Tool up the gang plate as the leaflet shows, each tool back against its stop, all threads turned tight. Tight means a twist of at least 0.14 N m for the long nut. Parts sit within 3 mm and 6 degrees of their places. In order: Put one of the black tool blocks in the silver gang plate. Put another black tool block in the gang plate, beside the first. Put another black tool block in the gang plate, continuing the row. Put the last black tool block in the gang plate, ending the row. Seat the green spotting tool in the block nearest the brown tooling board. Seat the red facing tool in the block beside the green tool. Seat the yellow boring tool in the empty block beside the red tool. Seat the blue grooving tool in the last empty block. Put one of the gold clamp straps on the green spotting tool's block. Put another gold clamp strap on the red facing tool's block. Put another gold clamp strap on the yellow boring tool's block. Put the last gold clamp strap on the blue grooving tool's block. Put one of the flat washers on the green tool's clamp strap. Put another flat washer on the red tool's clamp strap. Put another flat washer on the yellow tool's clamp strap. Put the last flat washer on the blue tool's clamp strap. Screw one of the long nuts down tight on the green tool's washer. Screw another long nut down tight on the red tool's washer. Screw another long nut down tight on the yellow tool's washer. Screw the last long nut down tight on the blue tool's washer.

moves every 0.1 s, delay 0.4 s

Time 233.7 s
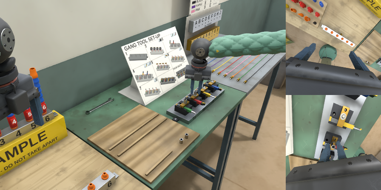C532 R561655502500600500600500493021e678575459 L436591349500600500539500592110e437554224

R500498499500445500500
R501498499500444500500
R501498498500443500500
R501498498500444500500e495509504
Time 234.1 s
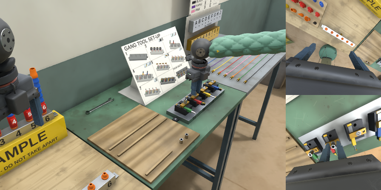C532 R561655502500600500572500570021e678575459 L436591349500600500539500592110e437554223

R500498499500443500500
R500498499500444500500
R501498499500444500500
R501498499500444500500
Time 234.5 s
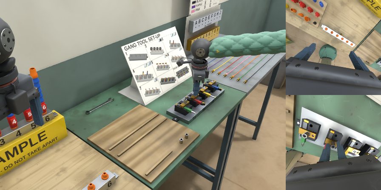C532 R561655502500600500498500600021e678575459 L436591349500600500539500592110e437554224

R501498498500445500500
R501498498500444500500e494509504
R500498499500444500500
R500498499500444500500
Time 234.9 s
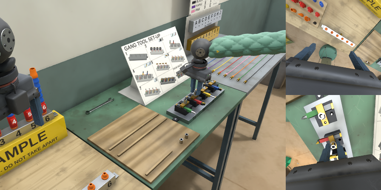C532 R561655502500600500424500565021e678576459 L436591349500600500539500592110e437554224

R501498499500443500500
R501498499500448500479
R501498499500469500500
hold
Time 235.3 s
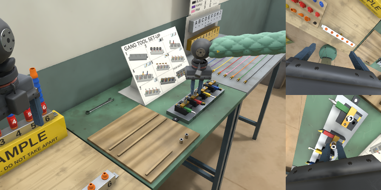C532 R561655502500600500401500490021e679576459 L436591349500600500539500592110e437554224

hold
R501498499
hold
R501498499500505500500
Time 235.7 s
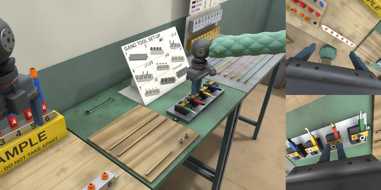C532 R561655502500600500430500429021e678576459 L436591349500600500539500592110e437554224

R501498499500525500500
R501498499501545499500
R501498499500554499500e495509504
R501498499500556500500
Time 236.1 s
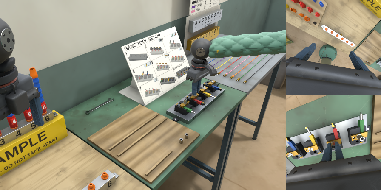C532 R561655502500600500430500429012e678576459 L436591349500600500539500592110e437554224

R501498499500556500500
R501498499500557500500
R501498499500556500500
R501498499500557500500
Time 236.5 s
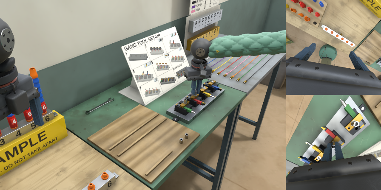C532 R561655502500600500401500484012e678576459 L436591349500600500539500592110e437554224

R501498499500556500500
R501498499500556500500e494508504
R501498499500556500500
R501498499500555500500
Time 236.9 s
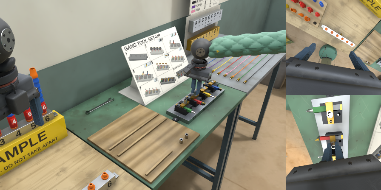C532 R561655502500600500423500564012e678576459 L436591349500600500539500592110e437554224

R501498499500557500500
R501498499500557500500
R501498499500556500500
R501498499500556500500e495509504
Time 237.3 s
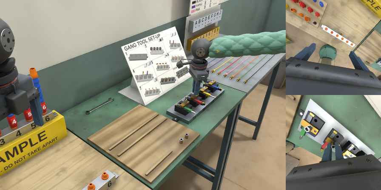C532 R561655502500600500494500600012e679576459 L436591349500600500539500592110e437555224

R501498499500556500500
R501498499500556500500
R501498499500557500500
R501498499500557500500
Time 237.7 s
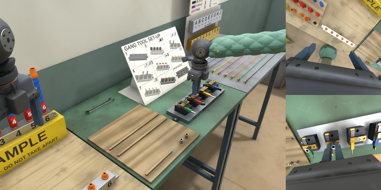C532 R561656502500600500570500572012e678575459 L436591349500600500539500592110e437554224

R501498499500557500500
R501498499500556500500
R501498499500557500500e494507504
R501498499500556500500
